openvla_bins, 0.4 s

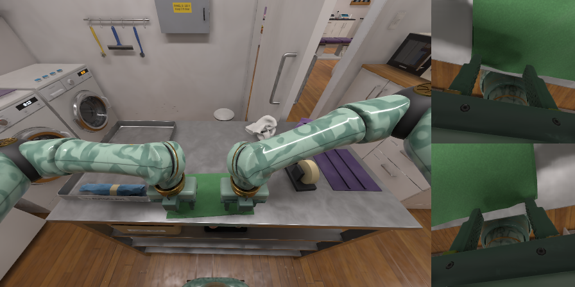R 68 186 426, 0 71 70, 100 0 0, 58. L -103 183 427, 1 71 70, 100 -1 0, 58. Base. Head 0 45. Camera 477, 0 -71 -71

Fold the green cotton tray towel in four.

118 127 126 131 129 129 124 121 113 140 125 128 128 123 128 128 128 128 128
